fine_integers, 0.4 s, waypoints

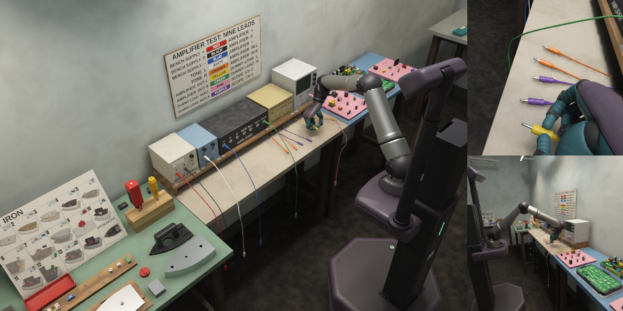R 559 -81 832, -34 2 -94, 22 97 -7, 0, tips 18 35 106, 19 55 108, 6 44 66, -10 41 59, -21 40 53. Base. Camera -482 1246 2113, 60 -46 -65, -65 -76 -6
55919,-8096,83236,-3288,-27749,363,0,1779,3483,10586,1866,5522,10786,626,4372,6592,-971,4102,5862,-2123,4025,5328,0,0,0

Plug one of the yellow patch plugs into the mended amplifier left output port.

53440,-15874,96701,-6324,-27610,-47,0,1778,3883,10486,1879,5302,10670,626,4372,6691,-971,4202,5862,-2081,3976,5386,-2,10,0
